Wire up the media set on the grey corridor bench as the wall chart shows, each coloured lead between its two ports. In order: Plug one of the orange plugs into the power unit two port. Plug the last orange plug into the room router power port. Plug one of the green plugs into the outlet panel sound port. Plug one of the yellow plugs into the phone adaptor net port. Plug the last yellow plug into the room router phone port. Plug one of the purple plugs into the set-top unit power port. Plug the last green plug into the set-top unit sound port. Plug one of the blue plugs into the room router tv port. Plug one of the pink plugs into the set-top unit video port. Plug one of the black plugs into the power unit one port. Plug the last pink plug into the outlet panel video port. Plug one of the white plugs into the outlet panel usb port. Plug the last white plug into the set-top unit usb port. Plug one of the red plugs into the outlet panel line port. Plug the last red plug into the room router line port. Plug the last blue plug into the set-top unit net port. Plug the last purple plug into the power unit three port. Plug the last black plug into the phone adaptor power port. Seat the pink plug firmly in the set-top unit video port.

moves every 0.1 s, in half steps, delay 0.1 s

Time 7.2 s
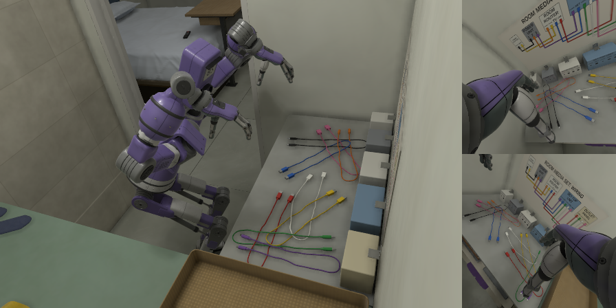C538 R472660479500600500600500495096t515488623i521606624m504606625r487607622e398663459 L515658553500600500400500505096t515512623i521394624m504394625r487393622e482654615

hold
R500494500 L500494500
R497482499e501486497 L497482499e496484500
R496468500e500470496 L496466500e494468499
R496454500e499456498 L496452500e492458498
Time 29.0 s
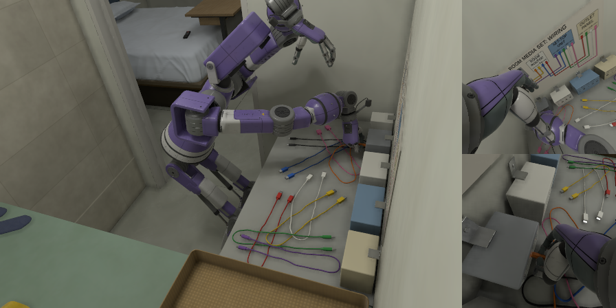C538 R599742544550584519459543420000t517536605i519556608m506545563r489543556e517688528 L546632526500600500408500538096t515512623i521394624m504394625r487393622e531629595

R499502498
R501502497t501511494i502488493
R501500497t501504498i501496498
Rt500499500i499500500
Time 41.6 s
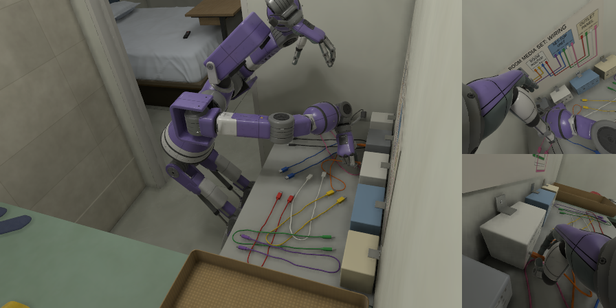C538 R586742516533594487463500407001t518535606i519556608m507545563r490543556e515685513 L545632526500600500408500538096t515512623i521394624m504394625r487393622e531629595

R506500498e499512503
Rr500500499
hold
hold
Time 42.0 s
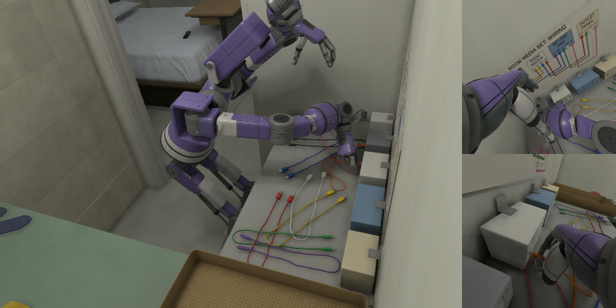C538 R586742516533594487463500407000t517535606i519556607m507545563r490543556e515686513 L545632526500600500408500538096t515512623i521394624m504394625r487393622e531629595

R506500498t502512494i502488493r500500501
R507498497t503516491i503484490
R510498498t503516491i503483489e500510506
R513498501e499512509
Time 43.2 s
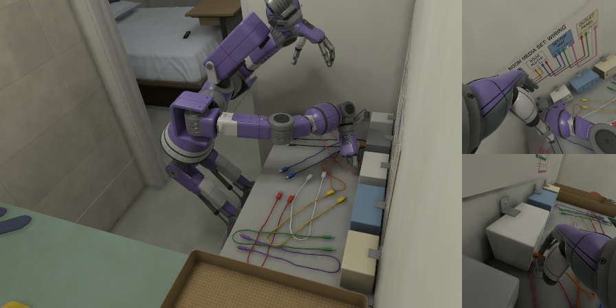C538 R588742515533594487462500407000t516537605i518557608m507545563r490543556e515688516 L545632526500600500408500538096t515512623i521394624m504394625r487393622e531629595

hold
R506500498
R497500497
R495500498
R496500500
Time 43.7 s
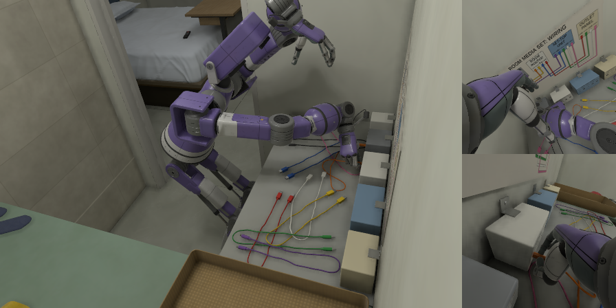C538 R588742515533593487463500407000t517536605i519556608m507545563r490543556e515688514 L545632526500600500408500538096t515512623i521394624m504394625r487393622e531629595

hold
R502500499t501511494i502488493
Rt500504498i501496498
Rt500499500i499500500
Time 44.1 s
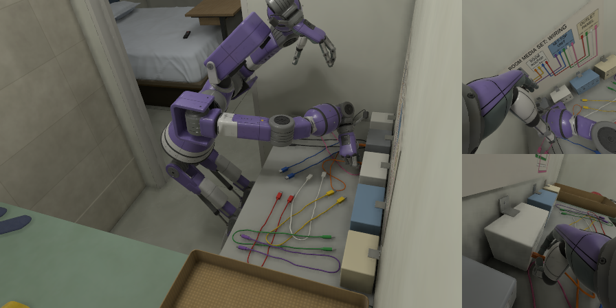C538 R587742515533594487463500407000t518536605i522557609m507545563r490543556e515688514 L545632526500600500408500538096t515512623i521394624m504394625r487393622e531629595

Rt500499500i497501499
Rt500498500i499502499
Rt500497501i499502499
Rt500494500i498506499m500500502r500499502
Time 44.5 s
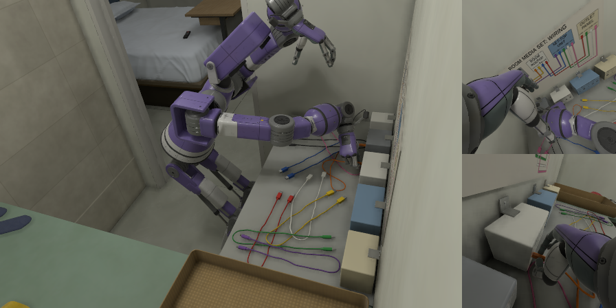C538 R588742515533594487463500407003t517534605i519559608m507545563r490543556e515688514 L545632526500600500408500538096t515512623i521394624m504394625r487393622e531629595

Rt500493501i498507500m500499506r500499505
Rt500496500i499505500r500497506
Rt501499500m500500506r500498506
Rt500501500m499500506r500499505
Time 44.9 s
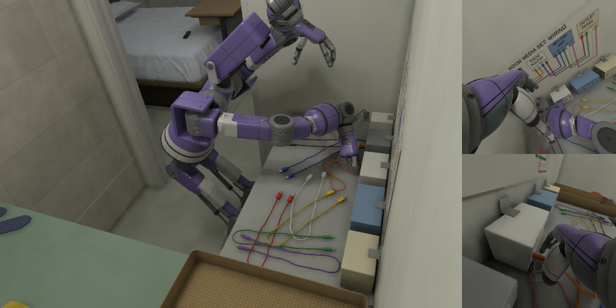C538 R588742515533594487463500407012t517528606i517565608m507544568r490541561e515688514 L545632526500600500408500538096t515512623i521394624m504394625r487393622e531629595

Rr500500504
hold
hold
R491474504m500500501
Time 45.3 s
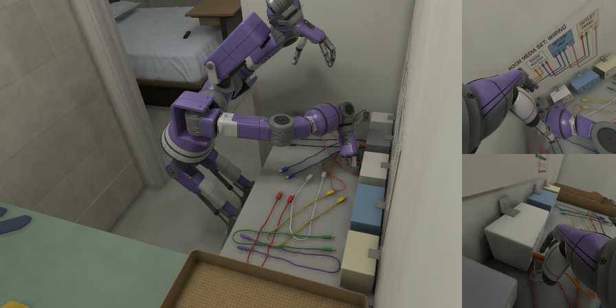C538 R588742515533594487463500407011t517528606i517566608m506544573r490540565e515688514 L545632526500600500408500538096t515512623i521394624m504394625r487393622e531629595

R483452507500498500500
R477446507499486498500
R475456508498474496500
R472464505498466496500
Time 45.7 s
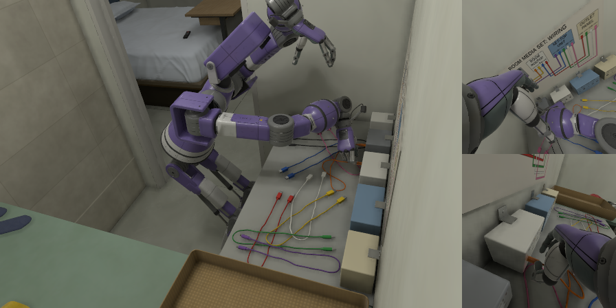C538 R584734517535593489469500405011t517529606i517566608m506543574r490540566e512684505 L545632526500600500408500538096t515512623i521394624m504394625r487393622e531629595

R472472501497464497500e474476437
R466478482495464498500t501503499i501497499e463474427
R458482457495466498500t500501500i500498500
R449488430497468497500t501504499i501496499m500500499
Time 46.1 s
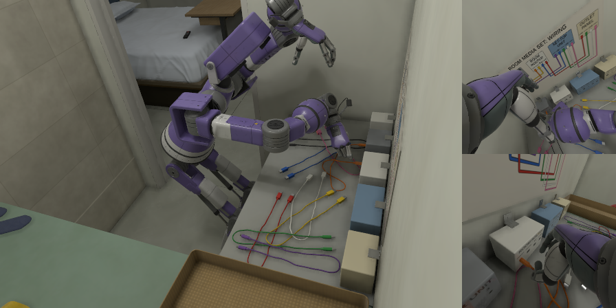C538 R578728515539592495494497400009t517530606i518565607m506543574r490540566e505679490 L546632526500600500408500538096t515512623i521394624m504394625r487393622e531629595

R447492414501474497500t500500501i500500501m500500501
R448496407506486498500e410490410
R447496401507496497500m500500501e408492421
R448498402507504497500t500499500e412496435
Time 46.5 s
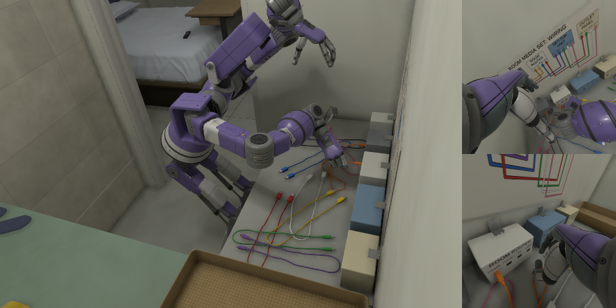C538 R567726497542591502509499400008t517531606i518564608m506543575r490540566e486677470 L545632526500600500408500538096t515512623i521394624m504394625r487393622e531629595

R449502404506508498500e417502448
R453502403506512498500e419502456
R451504399506514498500e422504463
R453506405503512497500e424502469
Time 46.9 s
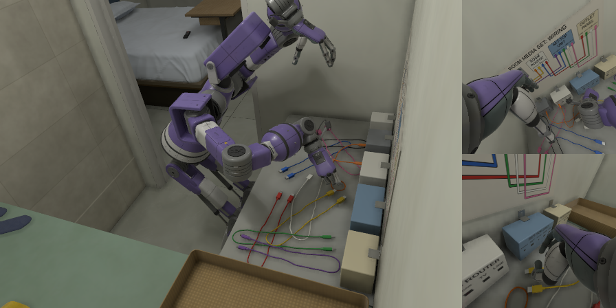C538 R557726477544590504503503400009t517530606i518564608m506543575r490540566e469678460 L545632526500600500408500538096t515512623i521394624m504394625r487393622e531629595

R453508403501514497500e426502474
R450510402500514500500e429504480
R453512403498514501500e440504486
R454524406497514503500e448504489
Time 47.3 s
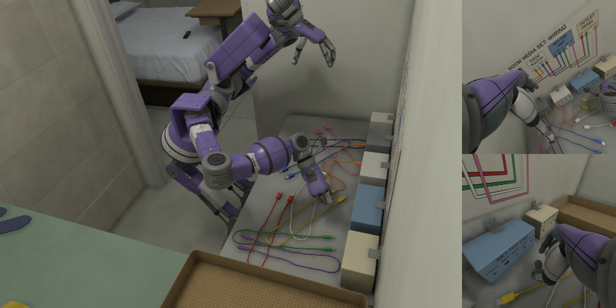C538 R547728457546589501494504400009t517530606i518564608m506543575r490540566e455679456 L545632526500600500408500538096t515512623i521394624m504394625r487393622e531629595

R456534410498514505500
R462546420498512510500
R469560431499510513500
R478564448499506513500
